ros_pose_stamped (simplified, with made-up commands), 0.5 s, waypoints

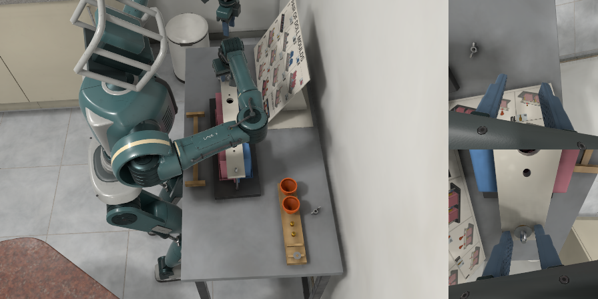R 372 186 164, -2 31 -95, -100 -8 0, 30. L 434 408 181, 0 0 -100, 60 80 0, 44. Base. Camera 149 -899 1378, 9 54 -84, 97 -24 -5
right_pose: {position: {x: 0.3724, y: 0.1855, z: 0.1638}, orientation: {x: -0.724, y: 0.671, z: 0.115, w: 0.108}}
right_gripper: {position: 0.0303}
left_pose: {position: {x: 0.4339, y: 0.4082, z: 0.1810}, orientation: {x: -0.316, y: -0.949, z: -0.001, w: 0.000}}
left_gripper: {position: 0.0443}
base: {forward: 0.0000, left: 0.0000, turn_left: 0.000}

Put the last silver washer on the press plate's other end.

right_pose: {position: {x: 0.3747, y: 0.1545, z: 0.2006}, orientation: {x: -0.723, y: 0.672, z: 0.114, w: 0.110}}
left_pose: {position: {x: 0.4119, y: 0.3707, z: 0.1347}, orientation: {x: -0.316, y: -0.949, z: -0.001, w: 0.000}}
left_gripper: {position: 0.0285}
base: {forward: 0.0001, left: -0.0001, turn_left: 0.000}
